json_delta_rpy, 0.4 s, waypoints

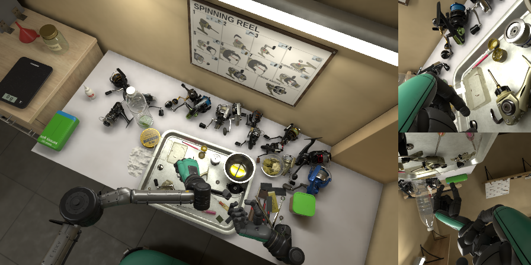R 535 -168 200, 68 61 41, -40 77 -50, 10, tips 17 29 107, 18 65 107, 6 44 74, -10 40 66, -22 39 59. L 570 47 95, -15 42 -89, -96 -30 2, 8, tips 15 -30 124, 15 -63 126, 6 -44 74, -10 -40 66, -22 -39 59. Base. Camera 399 -78 1039, 34 12 -93, 35 -94 0

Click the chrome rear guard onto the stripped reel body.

{"right": {"position": {"x": 0.1, "y": -0.2, "z": -0.1}, "thumb": {"thumb_x": -0.1, "thumb_y": -0.1, "thumb_z": 0.0}, "index": {"index_x": -0.1, "index_y": 0.1, "index_z": 0.0}, "middle": {"middle_x": -0.8, "middle_y": 0.0, "middle_z": 0.0}, "ring": {"ring_x": 0.0, "ring_y": 0.0, "ring_z": 0.1}, "little": {"little_x": 0.1, "little_y": 0.0, "little_z": -0.1}}, "left": {"position": {"x": -0.6, "y": 2.5, "z": -25.6}, "rotation": {"roll": 1.1, "pitch": -0.6, "yaw": 2.2}, "thumb": {"thumb_x": -0.1, "thumb_y": 0.0, "thumb_z": 0.0}, "index": {"index_x": 0.1, "index_y": -0.4, "index_z": -0.5}, "middle": {"middle_x": -0.1, "middle_y": 0.1, "middle_z": -0.2}, "ring": {"ring_x": 0.0, "ring_y": -0.1, "ring_z": 0.1}, "little": {"little_x": 0.2, "little_y": 0.0, "little_z": 0.1}}}
